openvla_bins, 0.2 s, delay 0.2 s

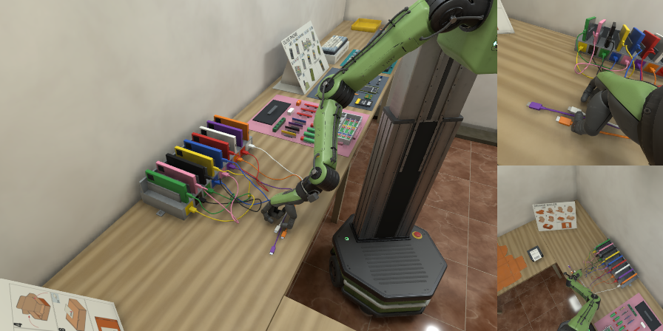R 89 191 1003, -15 93 33, -88 -27 38, 13, tips 17 27 107, 18 67 108, 6 44 74, -10 40 66. Base. Camera 789, -2 -78 -63

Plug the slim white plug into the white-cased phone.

127 130 129 129 129 127 35 128 128 128 128 128 128 128 128 128 128 128 128 128 128 128
